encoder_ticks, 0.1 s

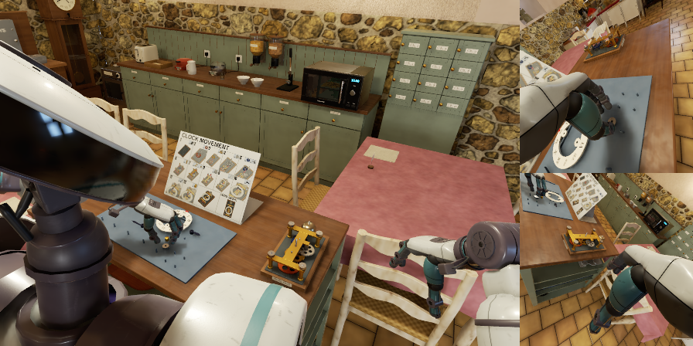R joints 10 55 26 124 75 -89 -10, 495 -455 251, 0 0 -100, 87 50 0, 119, tips 21 -14 152, 30 130 154, 6 130 155. L joints 95 69 -107 103 110 -35 -46, 609 311 60, 1 -3 -100, -45 89 -3, 31, tips 21 -32 153, 34 -83 155, 9 -83 154. Torso joints 542. Base. Camera -108 -245 837, 83 25 -50, 30 -95 3
2163,2668,2340,3458,2902,1032,1933,119,21,-14,152,30,130,154,6,130,155,3124,2828,835,3221,3304,1648,1526,31,21,-32,153,34,-83,155,9,-83,154,542,0,0,2048

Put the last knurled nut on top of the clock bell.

2163,2669,2339,3457,2901,1032,1933,119,21,-14,152,30,130,154,6,130,155,3113,2830,829,3219,3287,1674,1543,30,22,-33,154,34,-83,155,9,-84,154,542,0,0,2048
